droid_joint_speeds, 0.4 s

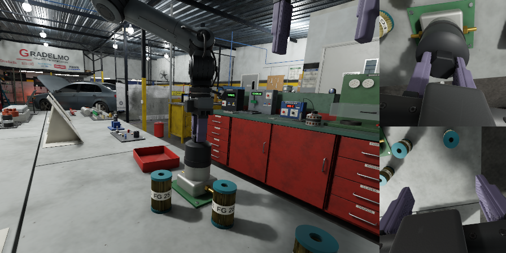R joints 102 52 -118 103 -70 3 140, 471 -316 401, 0 0 -100, 0 -100 0, 94. L joints 59 -5 -83 33 -67 -24 -76, 526 8 184, 0 0 -100, 30 95 0, 35. Torso joints 765. Base. Camera 164 -444 323, 58 80 -18, 81 -58 3

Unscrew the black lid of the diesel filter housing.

[0.00, 0.00, 0.00, 0.00, 0.00, 0.00, 0.00, 0.00, -0.17, 0.02, 0.55, 0.00, -0.01, -0.50, 1.81, 1.00, 0.000, 0.000, 0.000, 0.000]
